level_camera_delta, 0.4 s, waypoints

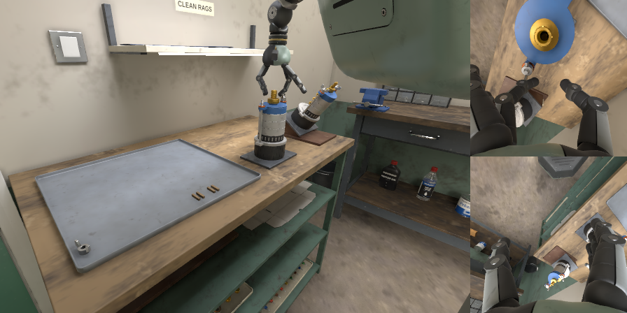R 394 -19 608, 0 100 0, -100 0 -2, 126, tips 0 -75 145, 23 74 147, 0 74 147, -23 74 147. L 136 119 841, 0 100 -1, -96 0 29, 34, tips 0 29 145, 23 -102 129, 0 -24 146, -23 -100 131. Base. Camera 343, 1 40 92, 100 -2 0

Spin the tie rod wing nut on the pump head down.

R500500500 L525501481500500500503t500500500i500500501m500497500r500497497 B500500500
